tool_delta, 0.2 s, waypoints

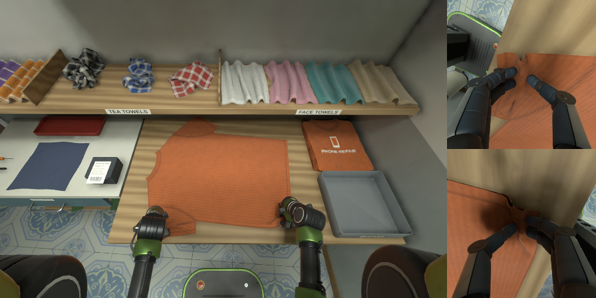R 256 884 268, 0 100 0, 22 0 -98, 14, tips 0 -16 145, 12 16 146, -12 14 147. L -248 883 230, 1 100 0, -39 1 92, 16, tips 0 17 146, 12 -16 147, -12 -16 147. Base. Head 0 54. Camera 901, 0 81 58, 100 0 0

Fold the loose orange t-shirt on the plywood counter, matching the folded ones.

R500497502500500500492t500505500i500496500m500495500 L501504502500500500490t500495500i500506500m500506500 B500500500 E500500
